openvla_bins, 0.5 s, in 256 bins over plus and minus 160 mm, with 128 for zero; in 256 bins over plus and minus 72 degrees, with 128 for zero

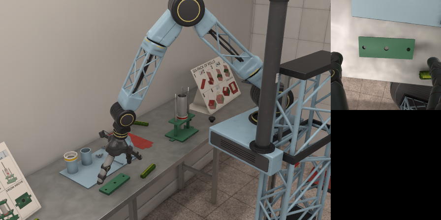R -210 252 1518, -17 85 50, 56 -34 76, 152, tips 0 -93 176, 30 125 157, 0 91 178, -30 125 157. Base. Camera 1729, -1 -91 -42

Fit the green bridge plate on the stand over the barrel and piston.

126 138 135 128 128 128 255 128 128 128 128 128 128 128 128 128 128 128 128 128 128 128
